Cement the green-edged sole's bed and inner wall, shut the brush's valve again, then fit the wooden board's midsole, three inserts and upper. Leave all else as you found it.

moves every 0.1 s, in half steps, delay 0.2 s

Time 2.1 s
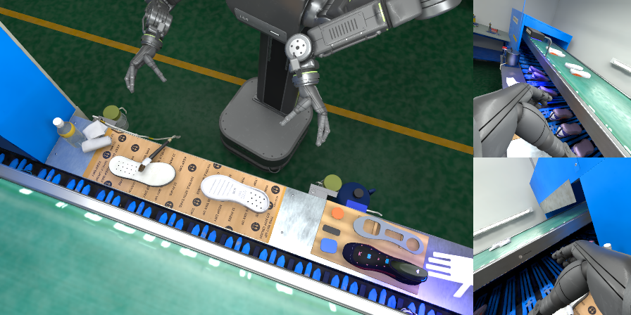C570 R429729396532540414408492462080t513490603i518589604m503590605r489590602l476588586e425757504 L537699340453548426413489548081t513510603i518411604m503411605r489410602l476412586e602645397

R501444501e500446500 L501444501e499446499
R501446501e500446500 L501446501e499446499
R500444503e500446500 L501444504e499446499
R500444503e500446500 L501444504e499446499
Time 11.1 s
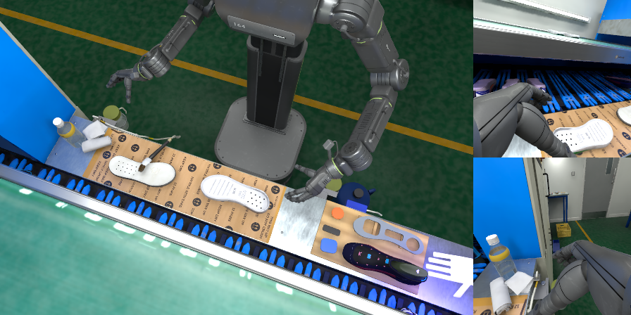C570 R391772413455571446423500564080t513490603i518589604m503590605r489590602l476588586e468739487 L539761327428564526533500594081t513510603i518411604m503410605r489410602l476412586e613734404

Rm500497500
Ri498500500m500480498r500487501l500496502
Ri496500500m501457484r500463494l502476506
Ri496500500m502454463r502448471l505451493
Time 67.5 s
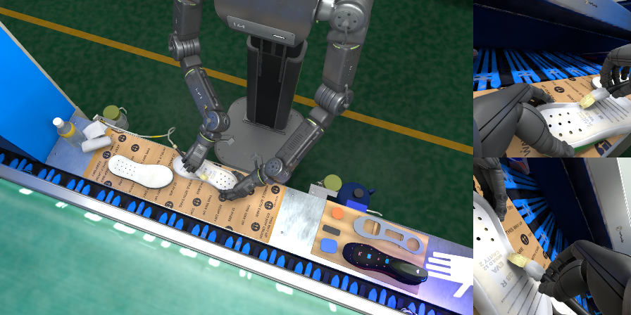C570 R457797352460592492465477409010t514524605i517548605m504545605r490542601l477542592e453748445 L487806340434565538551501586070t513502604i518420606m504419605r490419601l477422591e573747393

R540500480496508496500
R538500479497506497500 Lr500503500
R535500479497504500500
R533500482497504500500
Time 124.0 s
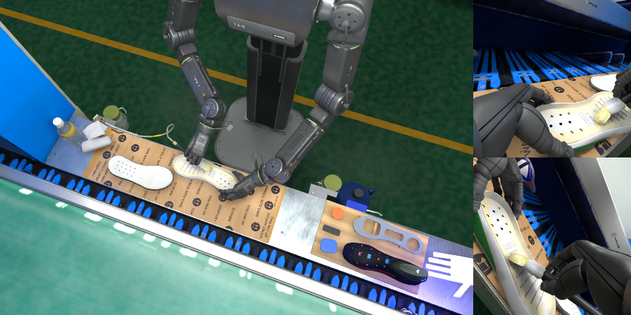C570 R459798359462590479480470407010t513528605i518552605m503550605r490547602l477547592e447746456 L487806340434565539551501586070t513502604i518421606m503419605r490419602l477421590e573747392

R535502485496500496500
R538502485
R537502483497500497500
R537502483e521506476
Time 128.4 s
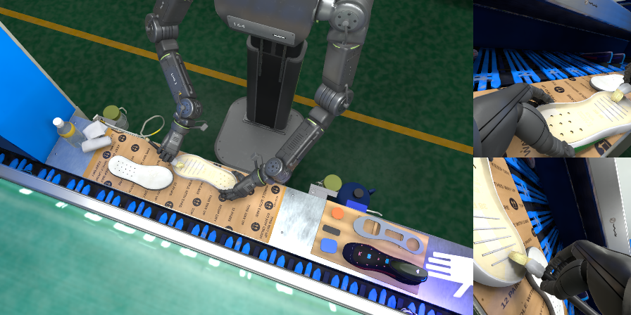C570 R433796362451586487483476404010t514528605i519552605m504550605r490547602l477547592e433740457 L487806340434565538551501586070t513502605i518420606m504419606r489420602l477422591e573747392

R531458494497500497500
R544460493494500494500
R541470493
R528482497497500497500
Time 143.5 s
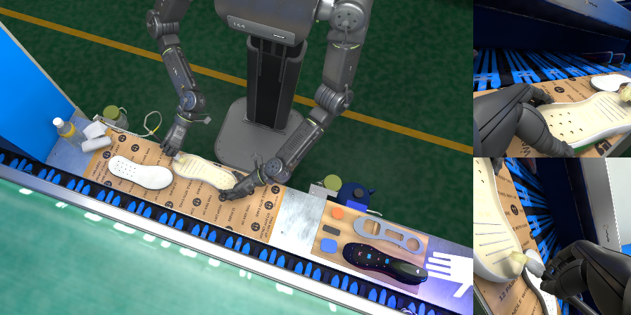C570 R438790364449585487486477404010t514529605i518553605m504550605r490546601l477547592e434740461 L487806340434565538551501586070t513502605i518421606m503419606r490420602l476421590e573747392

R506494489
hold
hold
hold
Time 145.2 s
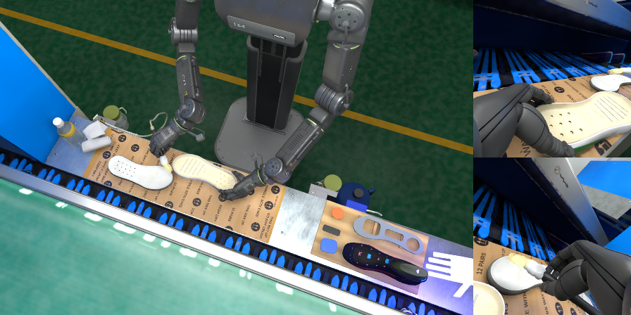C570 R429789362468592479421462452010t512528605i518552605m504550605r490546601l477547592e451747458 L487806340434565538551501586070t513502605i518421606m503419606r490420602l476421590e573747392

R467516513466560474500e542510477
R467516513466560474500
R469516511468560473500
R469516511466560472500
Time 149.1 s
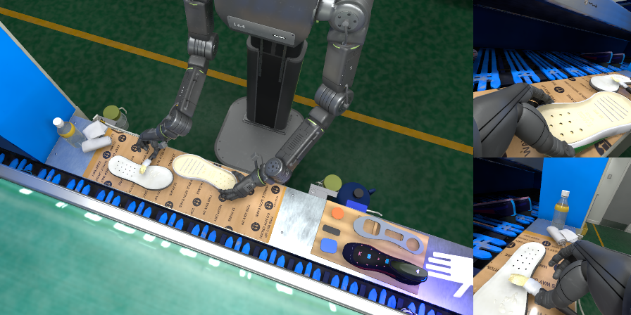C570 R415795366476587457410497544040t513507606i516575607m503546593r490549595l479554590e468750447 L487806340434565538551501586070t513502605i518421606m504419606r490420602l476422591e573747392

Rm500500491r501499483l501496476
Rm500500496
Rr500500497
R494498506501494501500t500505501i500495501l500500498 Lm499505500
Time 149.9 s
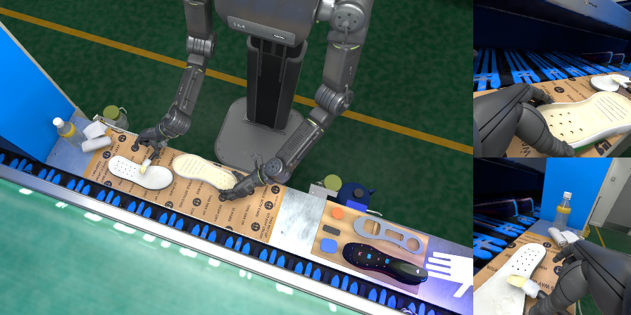C570 R414795367477587457408494538048t513497604i513580605m505536563r492534556l482533550e466750448 L487806340434565539551501586070t513502605i518421606m503419606r490420602l476422591e573747392

R431504552530426527500t500513500i500488500e392464596
R428502555531424528500t500512500i500488500e387452593
R428502555531422528500t500510500i500488500e382438586
R428502555532422530500t500508500i500493500e381426576
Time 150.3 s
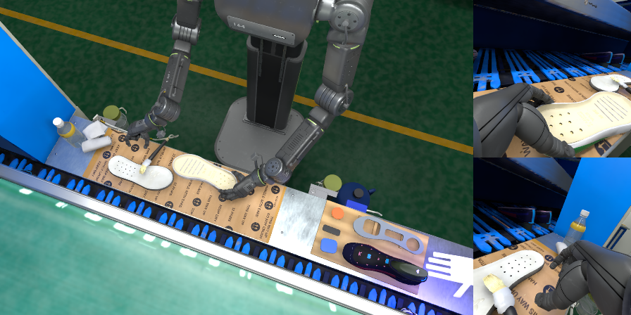C570 R403796374479590463402478501025t513513605i513565605m505536563r492534556l482533550e453747461 L487806340434565538551501586070t513502605i517421606m503419606r490420602l476422591e573747392

R429502554532422530500t500504500i500495500e384416562
R431504555531422528500t500503500i500497500e390410551
R428502555531422528500
R428502555531422528500t501509498i501491498m500500499r500500499l500500499
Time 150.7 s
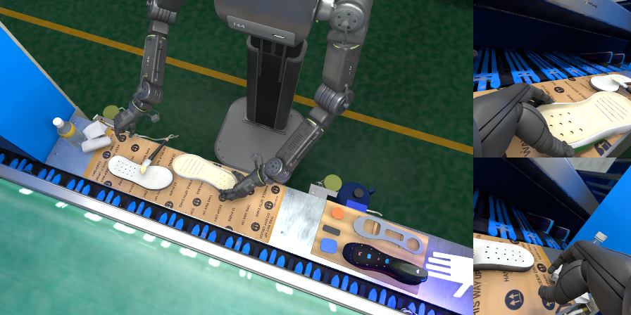C570 R391797383478593470418466454012t513521605i513556605m505536562r492534556l482533550e434736474 L487806340434565538551501586070t513502605i517421606m503419606r490420602l476422591e573747392

R429502554531422528500t500501500i500498500m500501500r500500499l501500500
R431502555534422528500t501508498i501492498m500500499l501500499
R431502555534422528500t499498501i499504501m500500501r500500501l500500501
R431502555534424528500
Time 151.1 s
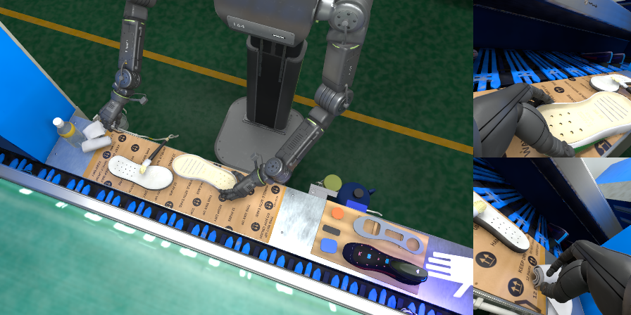C570 R379798392475594477453467418005t513526604i514551605m505537562r492534555l482533550e419721480 L487806340434565538551501586070t513502605i517421606m503419606r490420602l476422591e573747392

R431504555531424528500
R431502555531424528500
R435504554530426527500
R443502548528436523500
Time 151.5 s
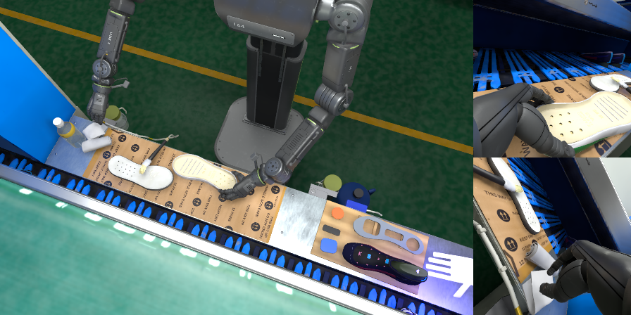C570 R366798401468593482499480402007t512525605i513553605m505537563r492534556l482533550e413715479 L487806340434565538551501586070t513502605i517421606m503419606r490420602l476422591e573747392

R456502538521448518500
R472500525516466513500
hold
hold
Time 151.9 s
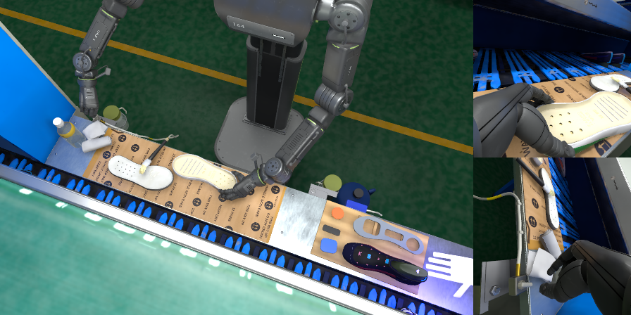C570 R357799409462591483535497406008t512525605i513554606m505537563r492534556l482533550e410715474 L487806340434565538551501586070t513502605i517421606m503419606r490420602l476422591e573747392

hold
R503498500500498500500
hold
hold
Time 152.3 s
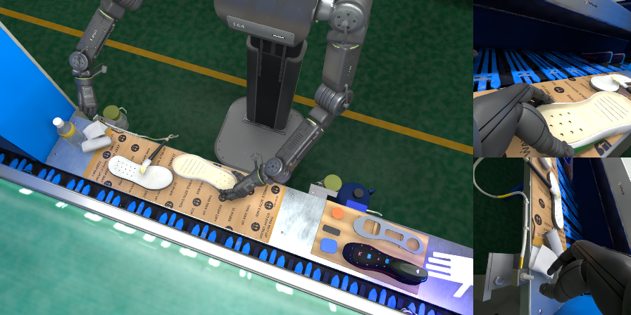C570 R355799410461591483540500408008t512525605i513554606m505537563r492534556l482533550e410715472 L487806340434565538551501586070t513502605i517421606m503419606r490420602l476422591e573747392

hold
R501498501
hold
R501506501 L511500497
R503522500 L533500490
R503536500500498500500 L555502482503498500500
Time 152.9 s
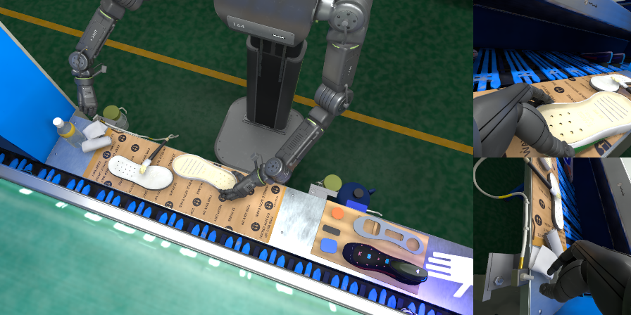C570 R355799410461591483541500409008t512525605i513554606m505537563r492534556l482533550e410715472 L487806340434565538551501586070t513502605i517421606m503419606r490420602l476422591e573747392

R503540500 L574502475503496500500
R503538500 L584500471
R503536500 L589500468501496501500
R504528499501506499500t500502500i500498500 L589502468500496500500t500482501i501510501l495500500
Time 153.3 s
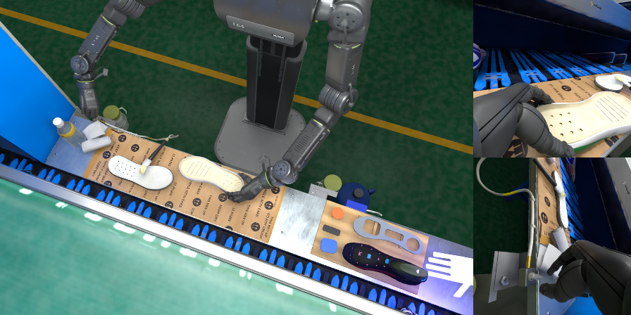C570 R355805410462591482541500409008t512525605i513554606m505537563r492534556l482533550e411719468 L495806338434565538550501586070t513502605i518421606m503419606r490420602l477423591e577747392

R503516497503520494500 L589502468500494500500
R503504497504534490500 L588502469501494499500
R503498497504542487500 L589500468
R501498499503546486500 L585500469503496500500
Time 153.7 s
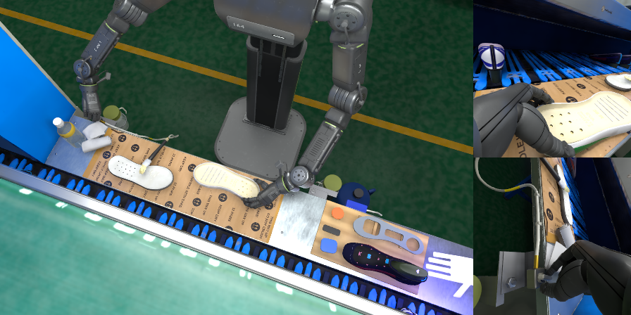C570 R355809410463592485536500407006t513526605i513552606m505537563r492534556l482533550e413723463 L509806332433565536548501588070t513502605i518421606m503419606r490420602l477423591e584746392

R500498497503546486500e494488511 L575500473501496501500
R500498497501546484500 L557500480i500511501
R497498497500546486500 L534502489
R497496497499546484500 Lt500491501i500505501m500503500r500501500l498499500
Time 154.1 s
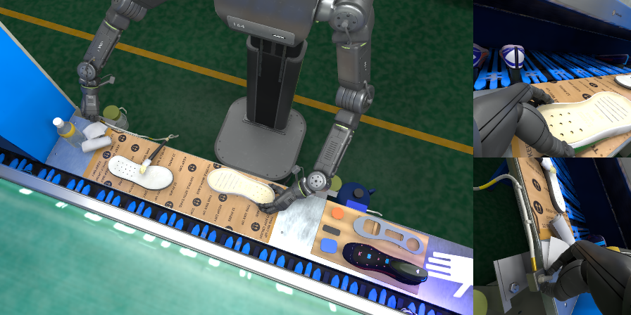C570 R356810409468595497511500401005t512526605i513552606m505537563r492534556l482533550e412721466 L521806327432564535546501589070t513502605i518421606m503419606r490420602l477423591e589744391

R496496499499546484500 L508500497501498499500t499500500i501500500m501500500r500499500l499500500
R497498500497546486500t502502499i499499499 Lt500501500i500499500m500499500l499499500
R496498499497546486500t503503499 Lt500501500i500498500m500498500r500498500l499499500
R497498500497546486500t504504499 Lt500501500i500498500m499498500r500498500l499498499
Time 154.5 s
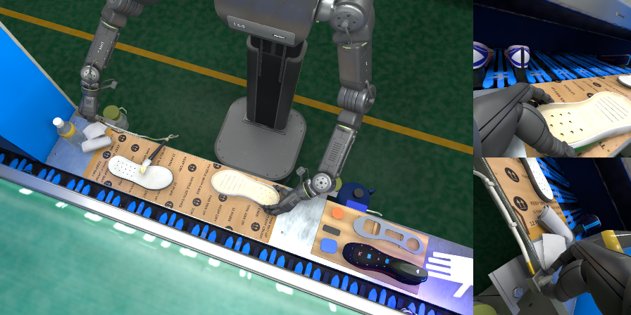C570 R356809409477597504484500401007t510524605i514552606m505537563r492534556l482533550e409717466 L524806326432564535546500589072t513504604i519420606m504419606r490419602l477422591e590744391

R500498500494546486500t504505499 Lt500502500i500498500m500497500r500497500l499497499
R501496501493546487500t504508498i501495498m500500499r500500499l501500499 L506490500t500506499i500495499m500494500r500494500l499491496
R500496503492546486500t505515496i502488496m500500497r500500498l501500498 L511470494i499495499m500494500r500494500l499490495
R500496506492548486500t506523493i503481493r500500497 L524442493499496499500i499496499r500495500l500494496
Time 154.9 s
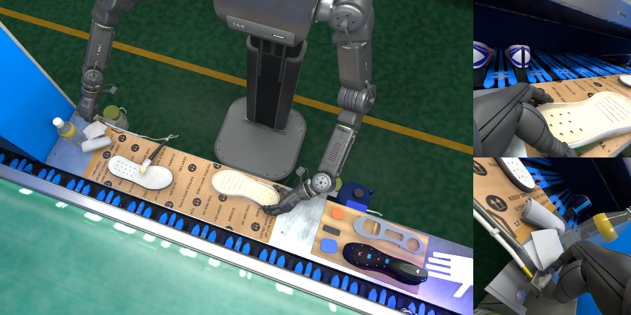C570 R355810409486599506459500409008t509524604i513553605m505537563r492534556l482533550e404711463 L524806326432565535545500589077t513506604i519417606m504416606r490416602l477420590e590743391

R500496506493548487500t508528489i504476489m500500497l501500498 L540412492499490496500l500498499
R501496507492548489500t508522491i504478490m500500497r500500498l501500498 L555394496496480490500
R503498508492546489500t508510496i503484493r500500498l500500498 L566388502494468486500i500499500
R504498510490546490500t506498502i501490496m500500497r500500498l500500498 L564398507493464484500
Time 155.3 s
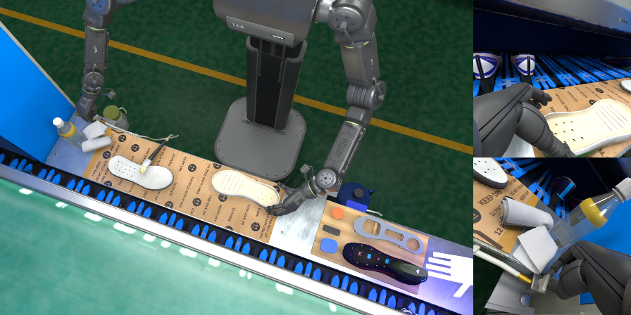C570 R354810408495600503437499423000t507541600i514548604m505537559r492534553l483533548e399704457 L528796324432566532542499591081t513511603i518412605m504411606r490410602l476412586e597741393

R506498511490546490500t505492504i500494498r500500498l500500498 L552416510493468487500
R507500510490546490500t504490505i499496499m500500498r500500498 L535444507494476491500
R506500509489544491500t503488505i499497499m500500498r500501498l500501498e496494487 L520468503
R506502503486544491500t502489504i500499500l500501499
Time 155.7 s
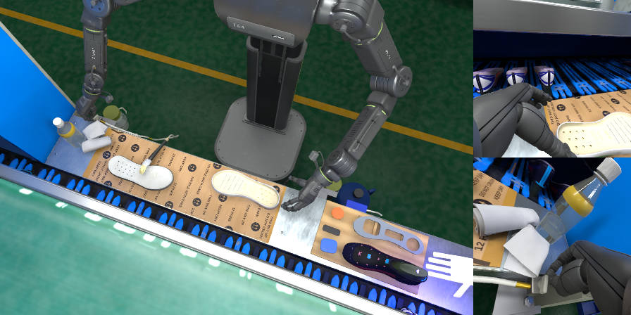C570 R354809409500600498418499442000t511544599i514549605m505537556r492533551l482533545e398702454 L538781325434573517525499597081t513511603i518412605m504410606r490410602l476412586e614733399

R506500500487544493500t502490503i500501500m500500501r500502500l500501500
R507502499486546494500t502487504i499505501m500499507r500500506l500499505
R508502500486546494500t503485504
R511502500484546496500t504484505m500500504 L503500503
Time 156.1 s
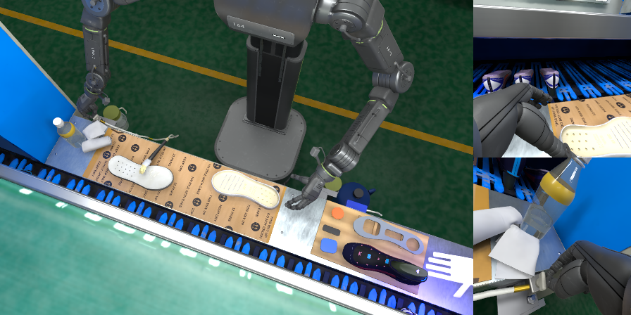C570 R354809411503599490406499466000t510538601i514548604m505537556r492535550l482534545e398702453 L539779325435574514521500598081t513511603i518412605m504410606r490410602l476412586e615733402

R513502499484544496500t505483504m500500502
R514502497483544497500t505481504m500501501l500500501
R514502497484544499500t506479504
R516502496484546499500t507478504
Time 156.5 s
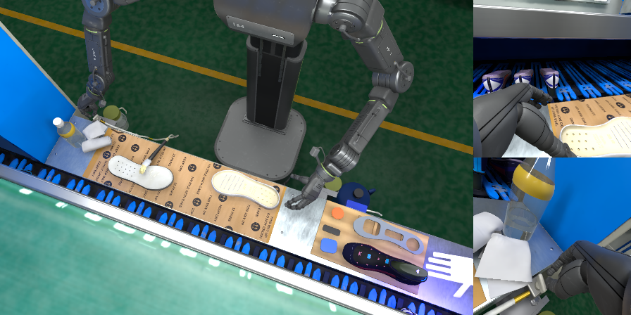C570 R353809411501598481400499491000t510536602i513552605m505536562r492534555l482533549e398702453 L539779325435574514521500598081t513511603i518412605m504410606r490410602l476412586e615733402

R517502494483546500500t508476504
R518504493484546501500t509475504
R518504490484544501500t509473505
R520502489487530501500t510466503i500505500e510520501
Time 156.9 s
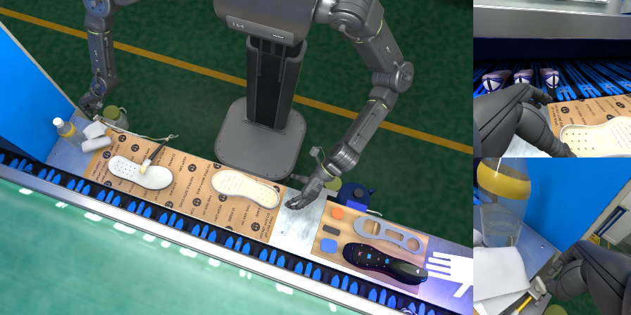C570 R353809412494596473402499518000t510535602i513552605m505537562r492534555l482533550e399703453 L539779325435574514521500598081t513511603i518412605m504410606r490410602l476412586e615733402

R518504487493506499500t511464502e510516510
R517502483497480497500t511461501e507508518
R517500480500464497500t511460501
R520494480500462497500t511459501
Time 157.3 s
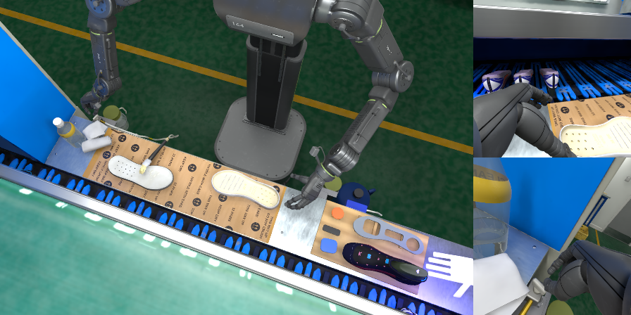C570 R353809413488594469405499532001t512533602i513556605m505537562r492534555l482533550e400705454 L539779325435574514521500598081t513511603i518412605m504410606r490410602l476412586e615732402

R521484482
R524468485
R527450490t512460500
R527444499
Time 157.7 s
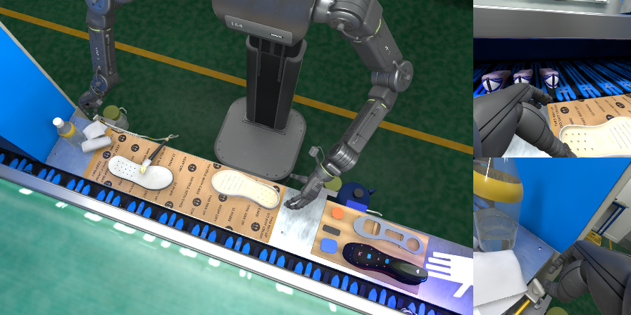C570 R352808413494595469401499516003t511531603i513557605m505537562r492534555l482533550e399704457 L539779325435575514521500598081t513511603i518412605m504410606r490410602l476412586e615732402

R506444511t497507500
R500458514499498499500t492523501
R499474510t492524501
Rt495514499
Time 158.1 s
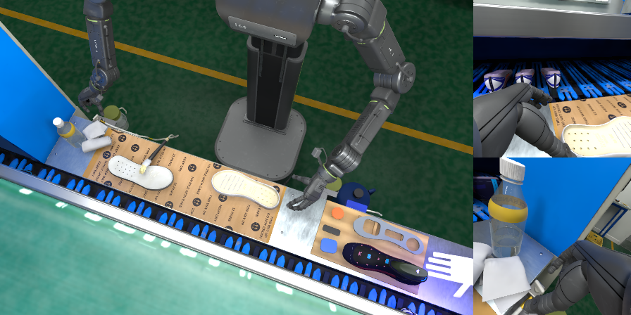C570 R356799412495595468401500514032t520502605i513557605m505537562r492534555l482533550e397697460 L540779324434574514520500598081t513511603i518412605m504410606r490410602l476412586e616733402

hold
hold
Rt499501500
hold
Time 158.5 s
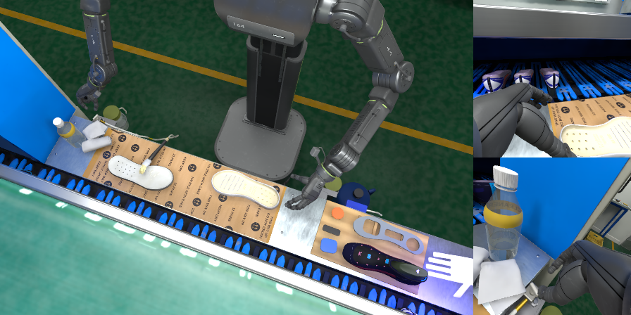C570 R356797413496595468401500514013t513521604i513557605m505537562r492534555l482533550e397694463 L540779325435574514521500598081t513511603i518412605m504410606r490410602l476412586e615733402

Re504508510
Re507514516
Re511518523
Re513520524
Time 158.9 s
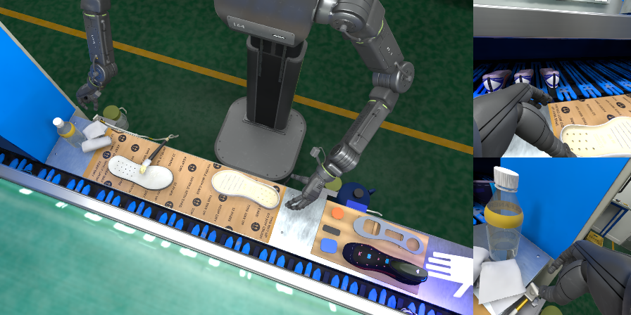C570 R356797413496594468401500514013t513521604i513557605m505537562r492534555l482533550e397694463 L540779325435574514521500598081t513511603i518412605m504410606r490410602l476412586e615733402

Re514522525
Re515524527
Re520528531
Re521532530
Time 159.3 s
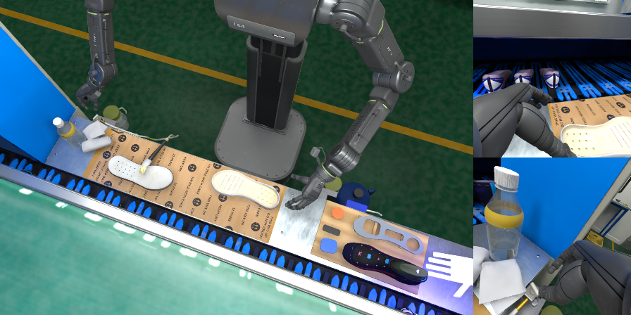C570 R356797413496595468401500514013t513521604i513557605m505537562r492534555l482533550e399697467 L540779325434574514521500598081t513511603i518412605m504410606r490410602l476412586e615732402

R501498501e525536531
R500498503501494504500t500501500e524530527
R500500500506482509500t501513497i501488497m500500499r500500499l500500499
R500500500510464513500t500502500i500498500m500499500r500500501l501500500
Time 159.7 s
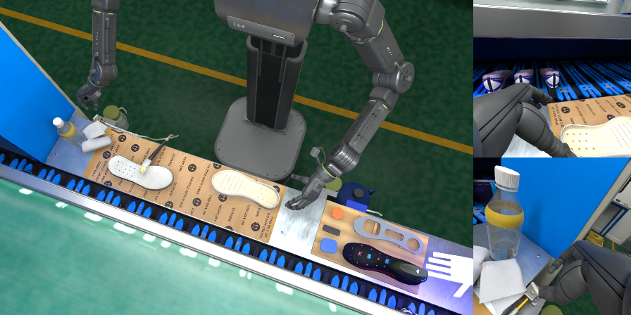C570 R356797413496595468401501513013t513521604i513557605m505537562r492534555l482533550e402702472 L540779325435574514521500598081t513511603i518412605m504410606r490410602l476412586e615733402

R501502496516446518500t501509498i501492498r499500500
R501502496520432523500t502522491i504480491m500500498r500500498l500501499
R503502494523424526500t500503499i500497499m500501500r500499500l500501500
R501504496524420527500t499491503i498509503m500500501r500500501l500500501
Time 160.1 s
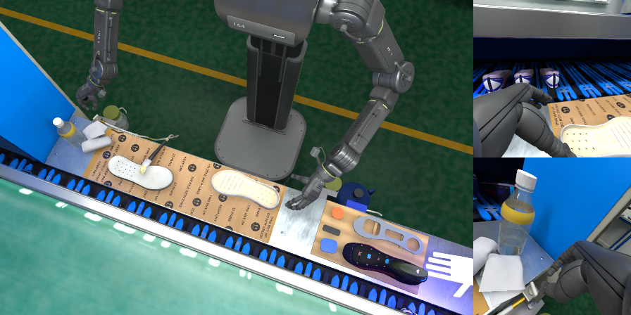C570 R356797412495596473401493491000t513530603i514548604m505536562r492534555l482533550e404704474 L540779325434574514521500598081t513511603i518412605m504410606r490410602l476412586e615732402

R503504494525418526500t499490503
R503504494525418526500i499506502
R503504494524418527500
R503504494524418527500
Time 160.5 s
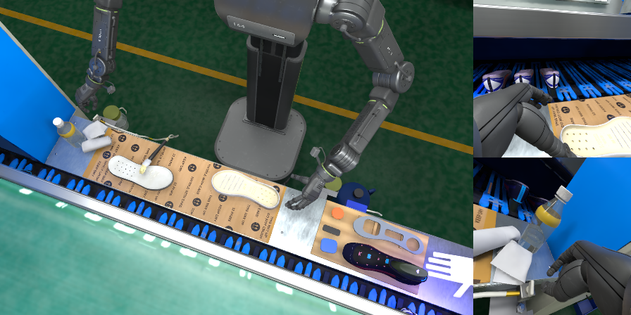C570 R356798411490598484417483447005t513527604i513552605m505536563r492534556l482533550e404704475 L540779325434574514521500598081t513511603i518412605m504410606r490410602l476412586e615733402

R504506496524418527500
R504504499524418527500
R503504500524420527500
R503504500524420527500
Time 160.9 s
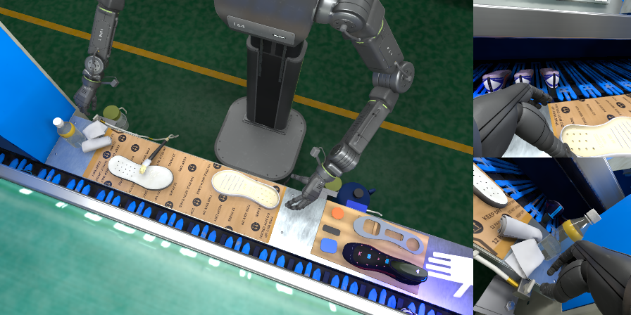C570 R355799410481598491454483413007t512525604i513553605m505536563r492534556l482533550e407708476 L540779325435574514521500598081t513511603i518412605m504410606r490410602l476412586e615733402

R503506500524422527500
R503504497520432523500
R501502499517446517500
R501500499511464511500
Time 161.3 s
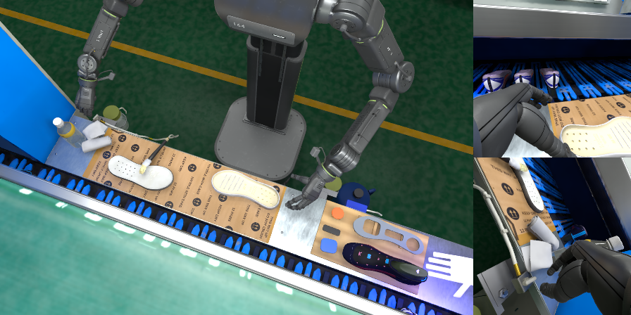C570 R355800410470595493500493400007t512525604i513553605m505536563r492534556l482533550e411714475 L540779325435574514521500598081t513511603i518412605m504410606r490410602l476412586e615733402

hold
R503500500503492503500
R503498500
hold
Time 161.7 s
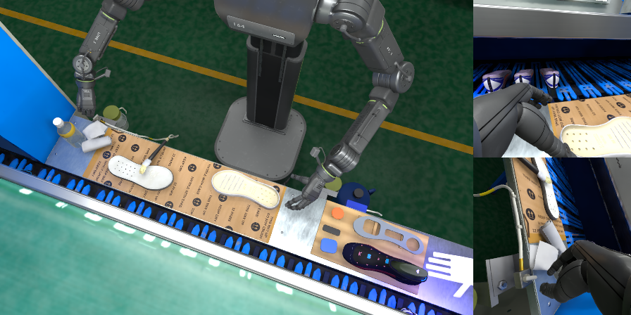C570 R355801410465593493520500402007t512525604i513553605m505536563r492534556l482533550e410716473 L540779325435574514521500598081t513511603i518412605m504410606r490410602l476412586e615733402

hold
R501498501
hold
R501506501
R503522503
R504532501
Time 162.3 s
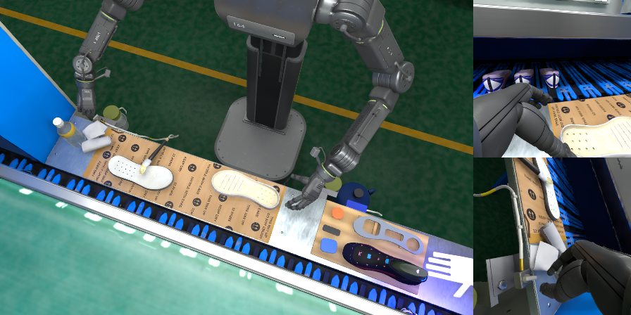C570 R355801410465593493521500402007t512525604i513553605m505536563r492534556l482533550e410715472 L540779325434574514521500598081t513511603i518412605m504410606r490410602l476412586e615733402

R504536501
R503532500
R501530501
R501522501
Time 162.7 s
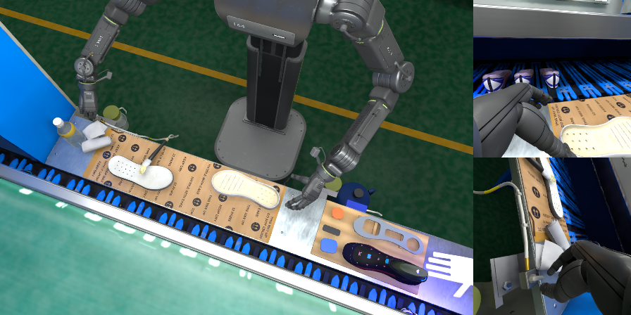C570 R356805410465593492521500402007t512525604i513553605m505536563r492534556l482533550e412719469 L540779325435574514521500598081t513511603i518412605m504410606r490410602l476412586e615733402

hold
R501504501
hold
hold
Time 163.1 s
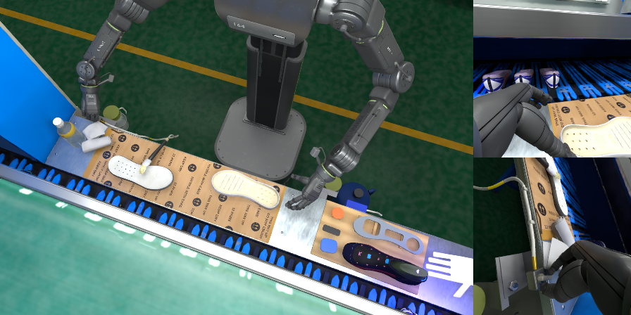C570 R356809410465593492521500402007t512525604i513553605m505536563r492534556l482533550e413723466 L540779325434574514521500598081t513511603i518412605m504410606r490410602l476412586e615733402

hold
R503500503t500504499i500497499
R504500501500502500500t501510497i501491497m500500498r500500498l500500498
R503500500500516494500t502516495i503484495m500500497
R501498499501532490500t502519493i503481493r500500497l501500498e497494508
R499498499500544486500t502511496i502489496m500500497l501500498
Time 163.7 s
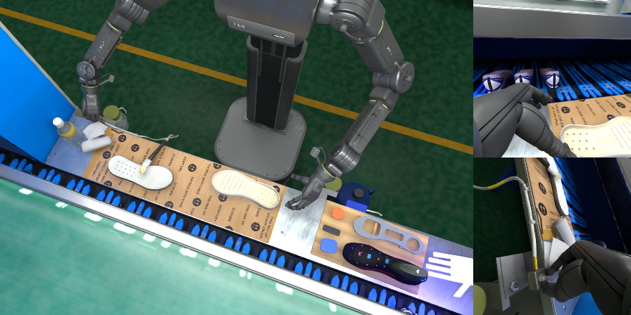C570 R356810410465593493521500402003t512529604i513551605m505536562r492534555l482533550e414723466 L540779325434574514521500598081t513511603i518412605m504410606r490410602l476412586e615733402

R497498500500548486500t503512496i502488496m500500497r500500498
R496498499499550484500t504511497i502490497r500500498l500500498
R494498500497550483500t505510497i501491497m500500497r500500498l500500498
R494498500497552483500t505509498i500492498r500500498
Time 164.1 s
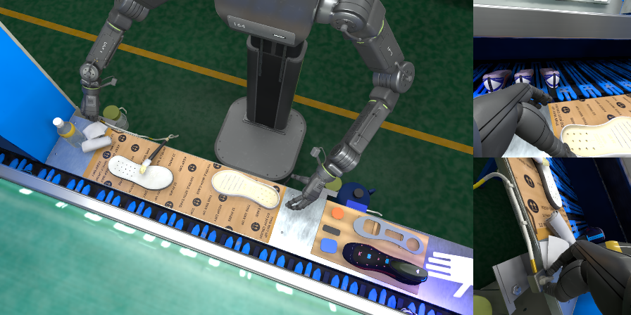C570 R356810409471596500500500400002t509529604i514550605m506537558r492534552l483533547e413721467 L540779325434574514521500598081t513511603i518412605m504410606r490410602l476412586e615732402

R494500500497552483500t506508498i500495498m500500497r500500498l500501498
R494500500497546486500t506507499i499497499m500501498r500501498
R496500501496542487500t507506499i499498499m500501500r500501499e452442457
R494500503494538489500t509506500i499499500m500500502r500501501l500500501
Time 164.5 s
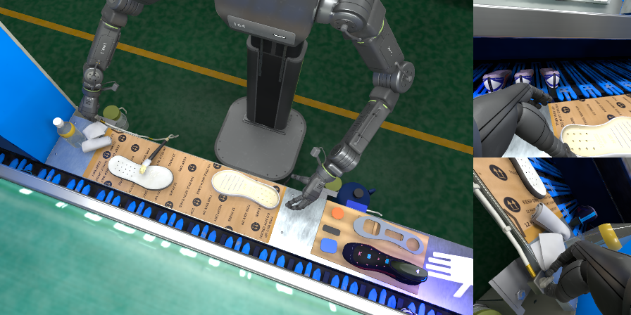C570 R356810409481598505472500404003t505527604i515548605m506537555r492534550l482533545e408715466 L540779325434574514521500598081t513511603i518412605m504410606r490410602l476412586e615732402

R493498507494544489500t510505500i499500500m500499503r500500502l500500502
R490498510494544489500i499501500m500499503r500500503
R491498511496534493500i499502501m500500503l500499502
Rt512504501r500500502
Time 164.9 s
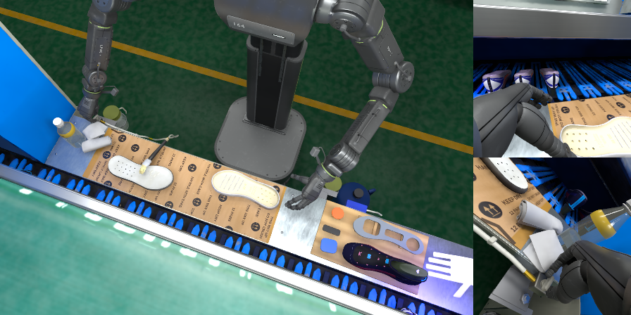C570 R356810408490599505451499413004t501526604i514547604m506537556r492535550l482534545e401707459 L539779325435574514521500598081t513511603i518412605m504410606r490410602l476412586e615733402

Rm500500502l501500502
Rr500500501
Rm500500501r500500501
R496500504501502501500t509504500l500500501
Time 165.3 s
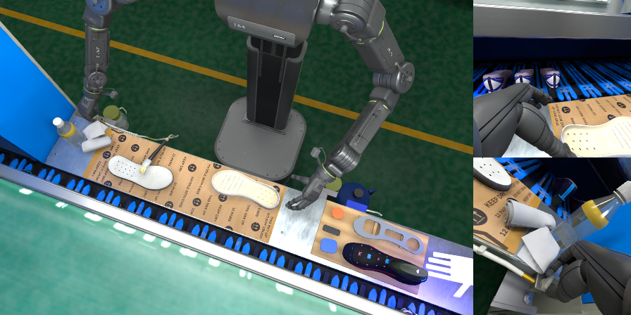C570 R356809409494600504439500420003t503527604i515549605m506537559r492534553l482533547e399704456 L540779325434574514521500598081t513511603i518412605m504410606r490410602l476412586e615733402

Rm500500501
R494500506499512499500t509501500i498502500
R493500507494526494500r500500501
R493500507492540491500
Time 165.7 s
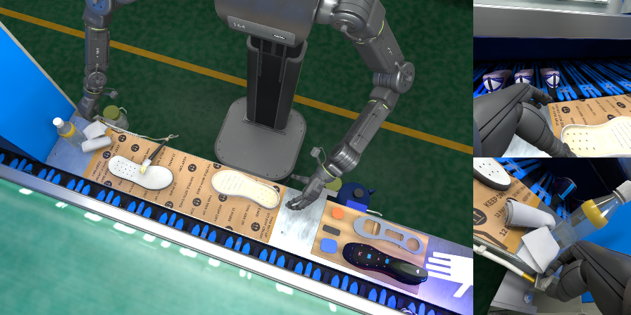C570 R356809409494600504439500421003t504527604i515549605m506537560r492534553l482533549e399703455 L540779325434574514521500598081t513511603i518412605m504410606r490410602l476412586e615733402

R494500508490548490500
R494500508490550490500
R496500510489552491500
R496500510489552491500e496494484
